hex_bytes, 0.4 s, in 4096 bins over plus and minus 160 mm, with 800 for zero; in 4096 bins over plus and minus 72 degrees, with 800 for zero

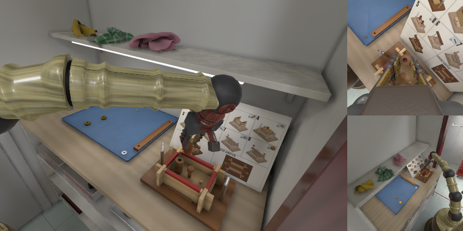R 83 384 454, -11 88 46, 95 -4 30, 30. Base. Camera 554, 3 52 85, 100 -6 0

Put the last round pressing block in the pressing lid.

4748BA6DA8637DD798FE5800800800
